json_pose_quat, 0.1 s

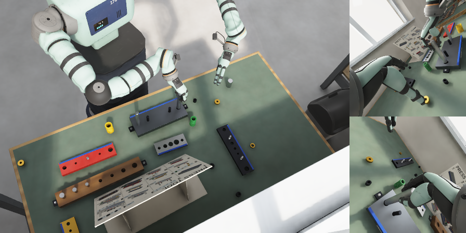R 469 54 126, 2 -1 -100, 100 -3 2, 12, tips 13 25 104, 20 49 105, 5 51 105. L 515 233 163, 9 -36 -93, -55 76 -35, 81, tips 13 10 103, 18 -89 104, 3 -90 105. Base. Camera 896 -439 1229, -30 33 -89, 68 73 4
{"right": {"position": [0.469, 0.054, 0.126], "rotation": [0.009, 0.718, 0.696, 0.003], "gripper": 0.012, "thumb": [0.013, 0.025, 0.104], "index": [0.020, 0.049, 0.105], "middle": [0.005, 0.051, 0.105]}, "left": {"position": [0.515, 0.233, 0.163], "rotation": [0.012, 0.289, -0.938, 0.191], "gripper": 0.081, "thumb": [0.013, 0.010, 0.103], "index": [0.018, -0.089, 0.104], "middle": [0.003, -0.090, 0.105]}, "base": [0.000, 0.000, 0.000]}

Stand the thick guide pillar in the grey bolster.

{"right": {"position": [0.469, 0.054, 0.122], "gripper": 0.000, "thumb": [0.015, 0.041, 0.099], "index": [0.018, 0.040, 0.102], "middle": [0.005, 0.042, 0.101]}, "left": {"position": [0.515, 0.232, 0.163]}}
